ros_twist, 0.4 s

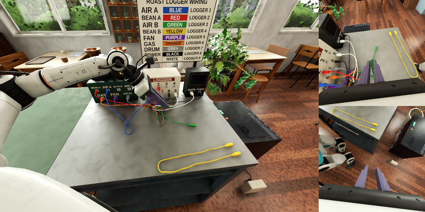R 328 -393 1022, 17 20 -97, 76 -65 0, 29. L 521 166 980, 33 -53 -79, -85 -53 0, 12. Base. Head 23 40. Camera 148 33 1302, 70 30 -64, 39 -92 0

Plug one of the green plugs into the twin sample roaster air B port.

right_twist: {linear: {x: 0.000, y: 0.000, z: 0.000}, angular: {x: 0.00, y: 0.00, z: 0.00}}
right_gripper: {position: 0.029}
left_twist: {linear: {x: 0.005, y: 0.117, z: 0.002}, angular: {x: 0.01, y: 0.00, z: 0.70}}
left_gripper: {position: 0.000}
cmd_vel: {linear: {x: 0.000, y: 0.000}, angular: {z: 0.000}}
head: {pan: 0.00, tilt: 0.00}
